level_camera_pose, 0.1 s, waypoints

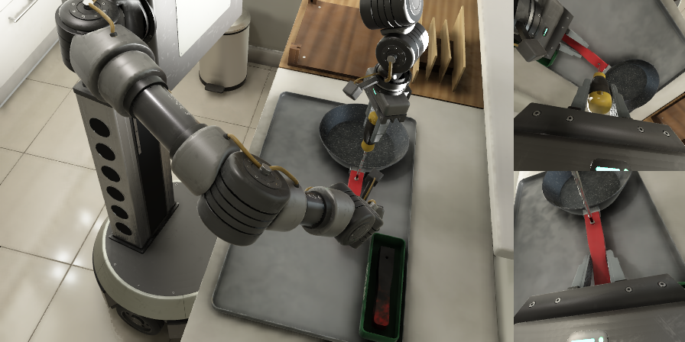R 265 903 684, 18 69 70, 97 0 -25, 27. L 284 738 755, -1 100 1, -21 -1 98, 33. Base. Camera 941, 5 76 65, 100 -6 0
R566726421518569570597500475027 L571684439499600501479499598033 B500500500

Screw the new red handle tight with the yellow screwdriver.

R566726421519568570597500475000 L571685439499600501480499598023
